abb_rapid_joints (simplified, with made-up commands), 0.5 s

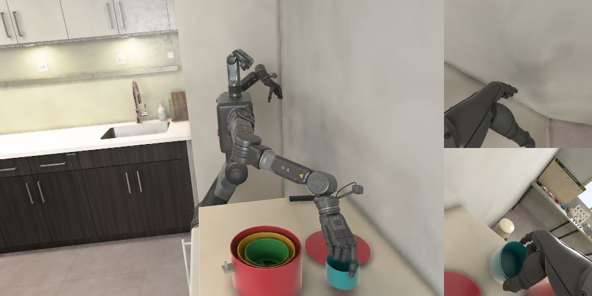R joints 59 91 -72 50 72 -53 48, 266 -868 90, 0 0 -100, 19 -98 0, 57, tips 15 -2 125, 15 95 126, 6 44 63, -10 41 57, -22 41 52. L joints 117 112 -79 124 -107 100 -137, 244 547 272, 1 0 -100, -76 -65 0, 96, tips 15 12 123, 21 -106 124, 4 -106 125, -13 -107 122, -28 -104 102. Torso joints 365. Base. Camera 11 -1647 721, -6 94 -33, 100 4 -9
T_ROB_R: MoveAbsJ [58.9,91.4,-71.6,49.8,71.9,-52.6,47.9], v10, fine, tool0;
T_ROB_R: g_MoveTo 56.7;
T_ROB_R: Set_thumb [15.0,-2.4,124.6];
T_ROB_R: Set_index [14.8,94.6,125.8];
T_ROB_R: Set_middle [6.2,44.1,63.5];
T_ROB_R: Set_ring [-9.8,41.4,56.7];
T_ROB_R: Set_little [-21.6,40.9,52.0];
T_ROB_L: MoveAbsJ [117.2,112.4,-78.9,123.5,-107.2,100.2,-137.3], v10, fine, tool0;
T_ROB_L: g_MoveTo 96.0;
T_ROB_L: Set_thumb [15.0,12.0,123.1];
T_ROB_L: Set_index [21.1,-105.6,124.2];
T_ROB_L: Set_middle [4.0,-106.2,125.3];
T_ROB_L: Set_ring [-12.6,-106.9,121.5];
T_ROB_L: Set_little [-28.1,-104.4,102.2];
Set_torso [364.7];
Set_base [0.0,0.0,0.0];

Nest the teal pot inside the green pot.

T_ROB_R: MoveAbsJ [67.4,101.3,-63.5,60.0,66.0,-68.8,46.0], v300, fine, tool0;
T_ROB_R: g_MoveTo 41.7;
T_ROB_R: Set_thumb [15.8,11.1,125.9];
T_ROB_R: Set_index [15.5,80.8,127.0];
T_ROB_R: Set_middle [6.2,44.1,63.4];
T_ROB_R: Set_ring [-9.9,41.8,56.3];
T_ROB_R: Set_little [-21.4,41.3,51.6];
Set_base [-0.1,0.0,0.0];
